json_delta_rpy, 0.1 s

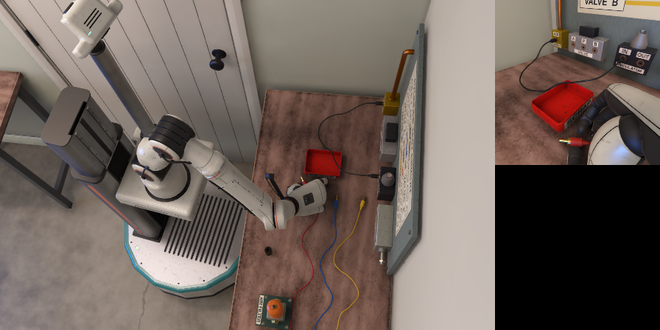R 544 110 3, -25 45 -86, 87 49 0, 12, tips 24 43 155, 25 90 156, 9 62 105, -14 57 94, -30 56 84. Base. Camera 727 -517 1739, -21 34 -92, 95 29 -11

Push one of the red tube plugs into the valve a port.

{"arm": {"grip": 0.07, "thumb": {"thumb_x": 0.0, "thumb_y": 2.5, "thumb_z": 0.0}, "index": {"index_x": 0.1, "index_y": -2.3, "index_z": 0.1}}}
